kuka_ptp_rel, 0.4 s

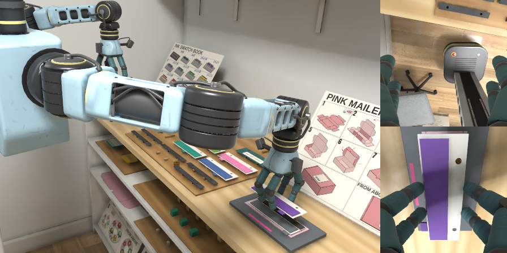R joints 89 71 -101 85 91 -78 23, 482 -444 67, -1 0 -100, 99 -17 -1, 45, tips 19 -31 131, 19 30 131, -19 30 131, -19 -31 131. L joints 109 60 -93 116 -76 98 -33, 416 222 237, 0 0 -100, 0 -100 0, 112, tips 19 66 131, 19 -66 131, -19 -66 131, -19 66 131. Torso joints 671. Base. Camera -190 -854 538, 63 69 -36, 75 -66 4

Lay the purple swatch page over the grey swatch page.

R: PTP_REL {A1 -0.40, A2 0.04, A3 -0.08, A4 0.08, A5 -0.10, A6 0.46, A7 0.05}
R: GRIP(30.2)
